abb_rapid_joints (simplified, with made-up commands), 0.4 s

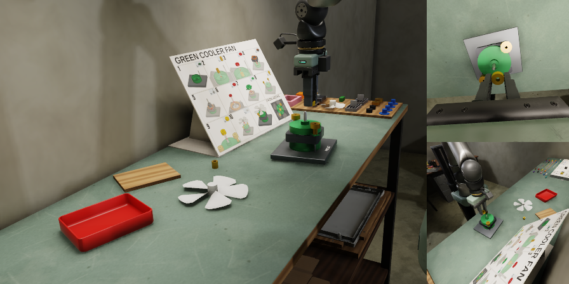R joints 28 15 8 114 -3 52 -18, 450 -156 142, 0 0 -100, 0 -100 0, 23. Torso joints 508. Base. Camera 79 846 404, 53 -78 -33, -84 -54 -7
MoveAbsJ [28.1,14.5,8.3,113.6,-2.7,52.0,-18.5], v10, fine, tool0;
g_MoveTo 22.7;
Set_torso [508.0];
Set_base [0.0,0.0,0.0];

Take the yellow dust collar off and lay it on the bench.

MoveAbsJ [31.7,14.1,3.2,123.1,-1.2,42.8,-11.5], v300, fine, tool0;
g_MoveTo 0.4;
Set_base [0.0,-0.2,0.0];
